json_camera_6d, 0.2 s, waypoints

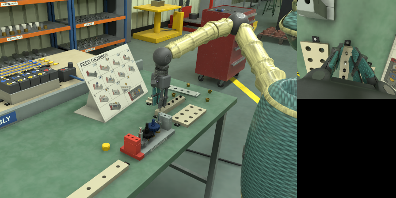R 53 16 1420, -4 90 44, -69 -34 64, 26. Base. Camera 1527, 4 -90 -44
{"arm": {"position": [0.053, 0.016, 1.420], "rotation": [-0.721, 0.276, -0.635, -0.692, -0.340, 0.637], "gripper": 0.026}, "base": [0.000, 0.000, 0.000]}

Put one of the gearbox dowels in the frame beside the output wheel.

{"arm": {"position": [0.053, 0.018, 1.420], "rotation": [-0.721, 0.276, -0.636, -0.692, -0.342, 0.636], "gripper": 0.026}, "base": [0.000, 0.000, 0.000]}
